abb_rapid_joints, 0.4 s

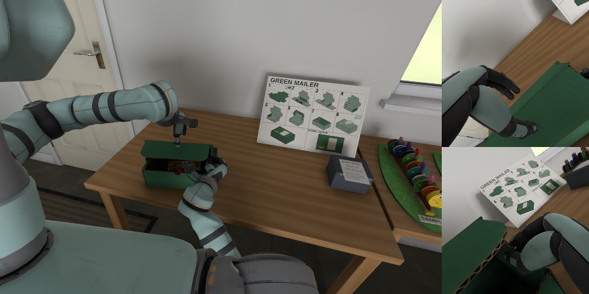R joints 25 12 -30 118 -27 -76 159, 565 -108 868, 89 43 -16, 44 -90 0, 0, tips 13 35 102, 17 46 104, 3 47 104. L joints 97 32 -59 106 95 -131 133, 535 -16 962, 9 0 -100, -99 -5 -9, 47, tips 13 -9 104, 18 -69 105, 3 -69 105. Torso joints 155. Base. Camera 10 -191 1323, 81 8 -58, 12 -99 3
T_ROB_R: MoveAbsJ [24.5,11.8,-30.3,118.0,-26.9,-76.4,158.8], vmax, fine, tool0;
T_ROB_R: g_MoveTo 0.0;
T_ROB_R: Set_thumb [13.0,34.8,102.3];
T_ROB_R: Set_index [17.3,45.7,103.7];
T_ROB_R: Set_middle [3.0,46.9,103.8];
T_ROB_L: MoveAbsJ [96.6,32.0,-58.7,105.8,94.8,-131.3,133.3], vmax, fine, tool0;
T_ROB_L: g_MoveTo 47.5;
T_ROB_L: Set_thumb [12.6,-9.0,104.2];
T_ROB_L: Set_index [17.6,-69.1,105.0];
T_ROB_L: Set_middle [3.1,-69.1,105.0];
Set_torso [154.8];
Set_base [0.0,0.0,0.0];

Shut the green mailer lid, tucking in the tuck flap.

T_ROB_R: MoveAbsJ [24.5,12.1,-30.3,117.8,-26.4,-75.9,158.7], vmax, fine, tool0;
T_ROB_R: Set_thumb [13.0,54.8,92.3];
T_ROB_R: Set_index [16.3,31.7,96.7];
T_ROB_R: Set_middle [4.0,42.8,101.8];
T_ROB_L: MoveAbsJ [93.3,31.0,-58.3,105.8,91.1,-130.8,132.0], vmax, fine, tool0;
T_ROB_L: g_MoveTo 47.4;
T_ROB_L: Set_thumb [12.3,-8.8,104.1];
T_ROB_L: Set_index [17.6,-69.3,105.0];
T_ROB_L: Set_middle [3.2,-68.7,105.0];
Set_base [0.2,-0.1,0.0];
